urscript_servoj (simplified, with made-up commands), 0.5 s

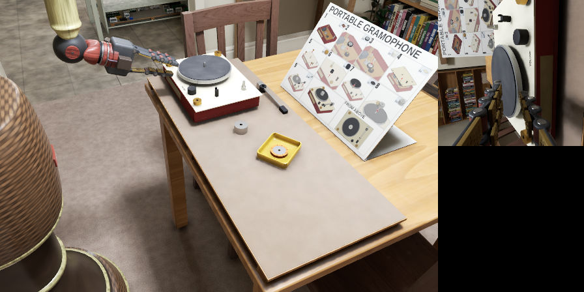R joints -33 23 51 110 32 -69 93, 563 181 134, 91 0 -41, -41 1 -91, 26. Torso joints 254. Base. Camera 294 -766 658, 32 69 -65, 91 -42 0
servoj([-0.5732, 0.4011, 0.8870, 1.9164, 0.5602, -1.2073, 1.6150])
rq_move(204)
set_torso([0.254])
set_base([0.000, 0.000, 0.0000])

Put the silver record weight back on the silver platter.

servoj([-0.4607, 0.3223, 0.8287, 1.9978, 0.3899, -1.0667, 1.5295])
rq_move(160)
set_base([0.000, 0.000, 0.0001])
